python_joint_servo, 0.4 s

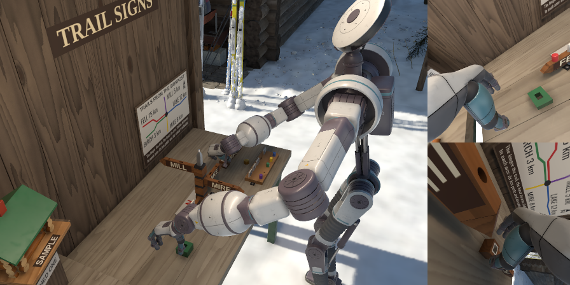R joints 55 16 -76 90 0 -105 56, 644 -27 67, -5 -57 -82, 100 -8 0, 62, tips 21 17 153, 30 99 155, 6 99 154. L joints 7 88 -27 92 80 -22 9, 542 686 139, 0 1 -100, -100 -1 0, 76, tips 21 -9 153, 30 -106 154, 5 -106 154. Torso joints 552. Base. Camera -112 1559 1347, 38 -74 -56, -90 -43 -3
right.servo_j([0.966, 0.279, -1.331, 1.566, -0.003, -1.826, 0.976])
right.gripper.move(0.062)
right.move_thumb(0.021, 0.017, 0.153)
right.move_index(0.030, 0.099, 0.155)
right.move_middle(0.006, 0.099, 0.154)
left.servo_j([0.117, 1.540, -0.479, 1.602, 1.402, -0.377, 0.150])
left.gripper.move(0.076)
left.move_thumb(0.021, -0.009, 0.153)
left.move_index(0.030, -0.106, 0.154)
left.move_middle(0.005, -0.106, 0.154)
torso.move(0.552)
base.move(0.000, 0.000, 0.000)

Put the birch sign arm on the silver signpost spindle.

right.servo_j([0.955, 0.289, -1.333, 1.557, -0.009, -1.804, 0.981])
right.move_thumb(0.021, 0.016, 0.153)
left.servo_j([0.118, 1.540, -0.479, 1.603, 1.398, -0.378, 0.154])
left.gripper.move(0.077)
left.move_middle(0.006, -0.106, 0.154)
